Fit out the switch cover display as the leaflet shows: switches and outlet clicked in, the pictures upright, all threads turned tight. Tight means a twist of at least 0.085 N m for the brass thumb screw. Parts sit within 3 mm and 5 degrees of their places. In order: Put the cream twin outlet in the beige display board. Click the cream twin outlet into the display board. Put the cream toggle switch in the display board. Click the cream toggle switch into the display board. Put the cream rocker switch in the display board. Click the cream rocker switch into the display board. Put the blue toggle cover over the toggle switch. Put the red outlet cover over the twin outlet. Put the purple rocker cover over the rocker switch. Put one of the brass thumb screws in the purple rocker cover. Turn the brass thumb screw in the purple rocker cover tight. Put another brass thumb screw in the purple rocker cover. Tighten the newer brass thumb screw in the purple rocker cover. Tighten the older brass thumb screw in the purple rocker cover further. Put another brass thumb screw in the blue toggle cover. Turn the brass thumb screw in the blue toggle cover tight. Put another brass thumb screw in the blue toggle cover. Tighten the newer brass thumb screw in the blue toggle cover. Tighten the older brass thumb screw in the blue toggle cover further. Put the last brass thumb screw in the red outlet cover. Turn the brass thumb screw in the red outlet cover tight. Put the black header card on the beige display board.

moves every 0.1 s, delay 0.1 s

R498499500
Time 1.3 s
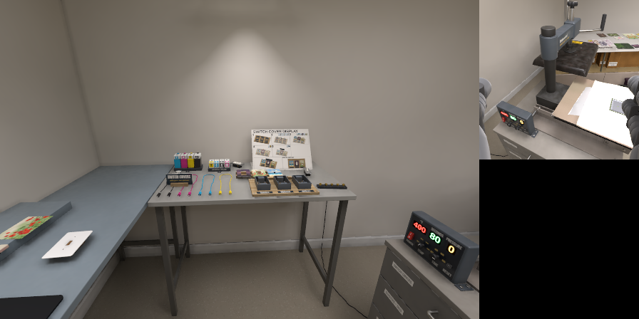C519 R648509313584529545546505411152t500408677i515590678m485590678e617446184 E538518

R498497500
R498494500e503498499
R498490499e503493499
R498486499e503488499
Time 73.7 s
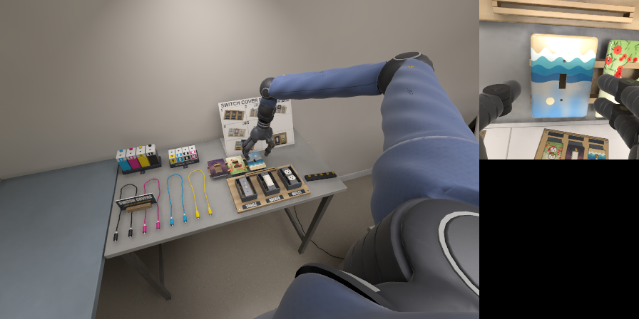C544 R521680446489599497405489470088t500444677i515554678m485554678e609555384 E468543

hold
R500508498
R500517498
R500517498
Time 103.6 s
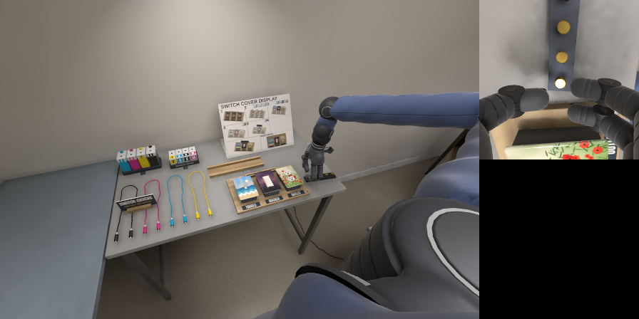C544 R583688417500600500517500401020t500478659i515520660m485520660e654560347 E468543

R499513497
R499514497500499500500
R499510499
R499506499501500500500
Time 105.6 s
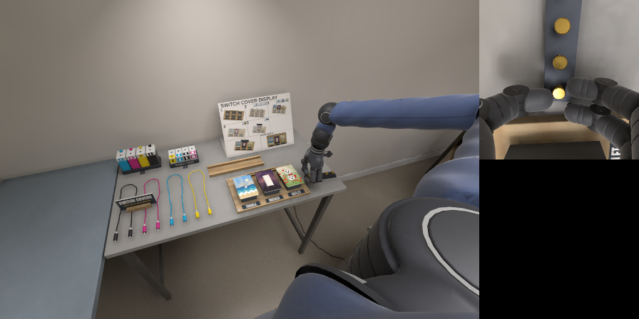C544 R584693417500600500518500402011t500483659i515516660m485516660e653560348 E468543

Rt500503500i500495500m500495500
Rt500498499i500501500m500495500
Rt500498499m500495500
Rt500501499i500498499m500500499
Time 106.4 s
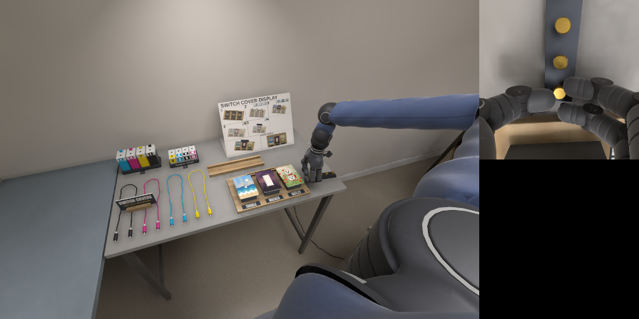C544 R583693417500600500518500402004t500485658i515513660m485509659e653560348 E468543

hold
Rt500503499
R500497499
R500493499
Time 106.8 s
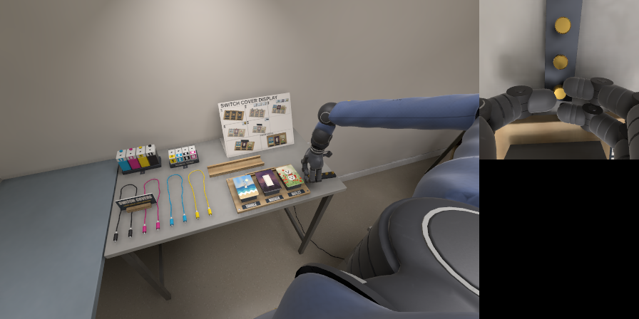C544 R583693417500600500518500402003t500486658i515513660m485509659e653560348 E468543

R499488498
R497480497501501500500
R495475497502502500500
R489476497504504500500
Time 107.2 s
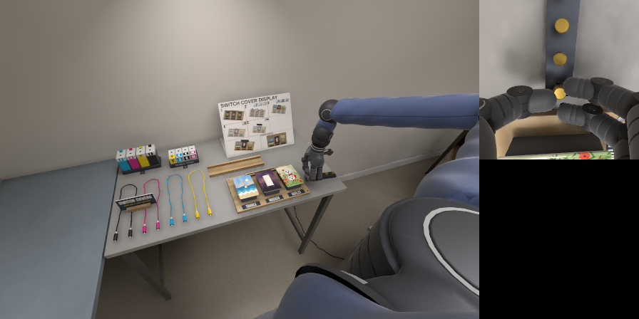C544 R583690417500600501517501402003t500486658i515513660m485509659e654560347 E468543

R481479495506506500500
R472477493509509500500
R465475491512512500500
R460474490513514501500
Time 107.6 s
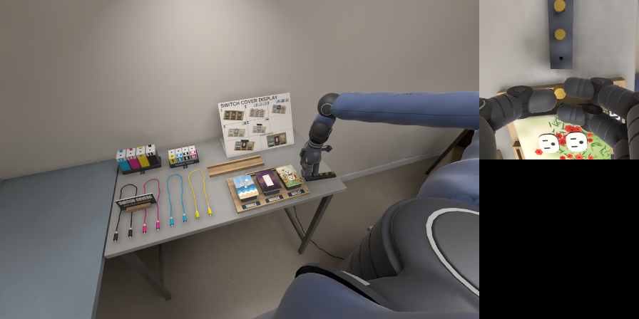C544 R575679416501599510508510401003t500486658i515513660m485509659e656559345 E468543

R456476489512515503500
R451480490510516505500
R449486490507517506500
R447492489503517507500
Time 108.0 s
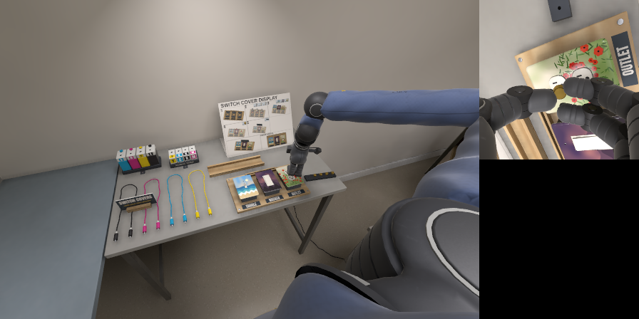C544 R557670413501596528485528405003t500486658i515513660m485509659e652559350 E468543

R446496489500517508500
R446498490497518508500
R447500490495518507500
R448502491491517506500e456489537
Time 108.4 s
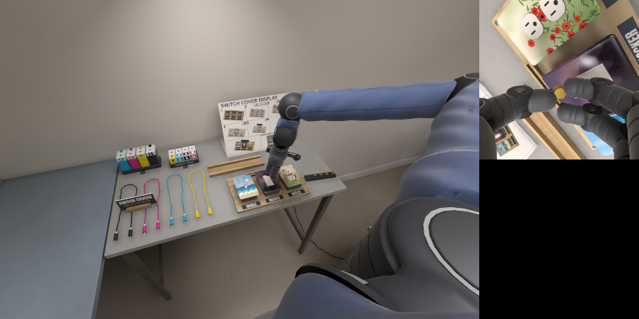C544 R534668409499595530458526413003t500486658i515513660m485509659e637560365 E468543

R450503492488516504500
R452502493486516503500e452488533
R459504493486514501500
R472504495489510500500
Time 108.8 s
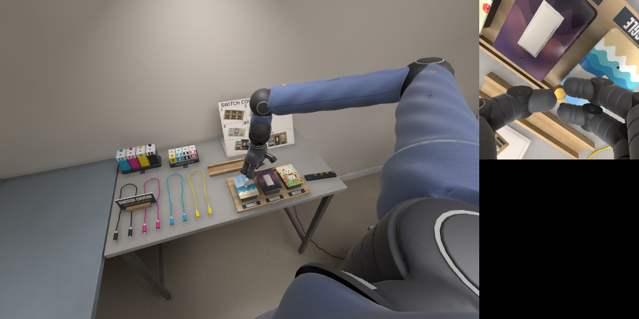C544 R513669405498599515437511423003t500486658i515513660m485509659e616556381 E468543

R480505496492507500500
R486508497494505500500e482496510
R491511497496503500500
R494507498
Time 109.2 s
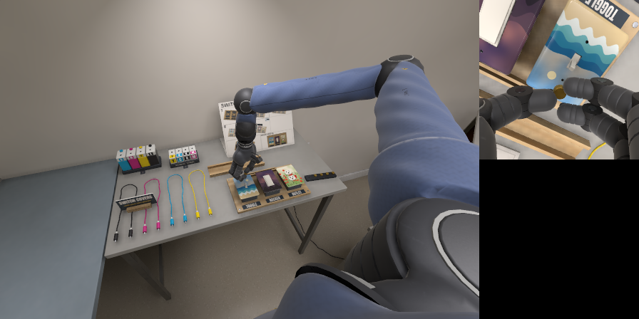C544 R503674403500600502427501431003t500486658i515513660m485509659e605556387 E468543

R498502498500501500500
R500498499
R500498499500500500500
R500499499
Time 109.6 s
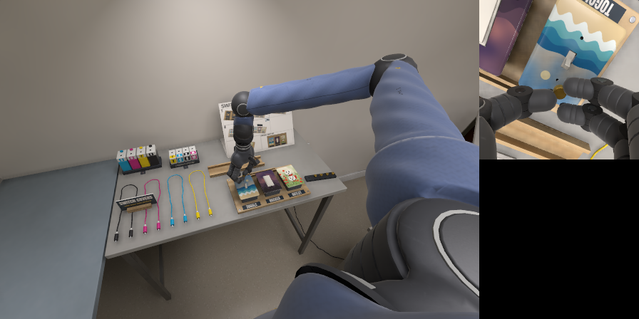C544 R502676403500600500426500432002t500486658i515513660m485509659e603557388 E468543

R501502499
R502505500
R501506500
R500506499
